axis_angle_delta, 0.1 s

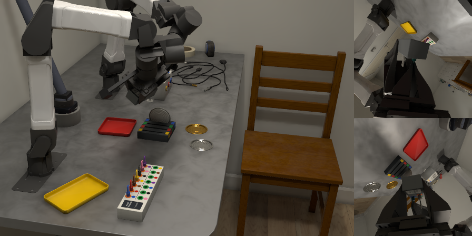R 276 -114 165, -17 65 -74, -81 34 48, 40. L 320 -78 197, -16 -88 -45, 90 6 -43, 2. Camera 594 -1229 656, -16 89 -43, 98 18 2

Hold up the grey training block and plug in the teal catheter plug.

right position: 0.0 0.1 0.1; rotation: -0.29 0.18 -0.94 1.7; gripper: 3.0
left position: 0.1 0.0 0.0; rotation: 0.55 -0.22 0.81 2.1; gripper: 0.0
